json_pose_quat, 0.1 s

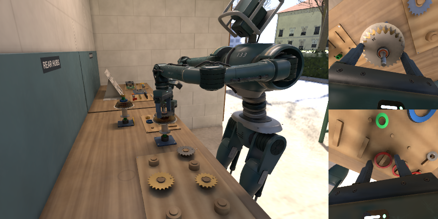R 383 -293 23, 1 0 -100, 70 -71 1, 56. L 474 -19 152, -4 6 -100, 65 76 2, 96. Base. Camera 682 866 453, -22 -93 -30, -97 24 -2
{"right": {"position": [0.383, -0.293, 0.023], "rotation": [0.002, 0.925, 0.381, 0.004], "gripper": 0.056}, "left": {"position": [0.474, -0.019, 0.152], "rotation": [0.028, -0.346, -0.937, -0.021], "gripper": 0.096}, "base": [0.000, 0.000, 0.000]}

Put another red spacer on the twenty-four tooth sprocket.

{"right": {"position": [0.383, -0.293, 0.019]}, "left": {"position": [0.472, -0.019, 0.151], "rotation": [0.027, -0.346, -0.938, -0.023], "gripper": 0.086}}
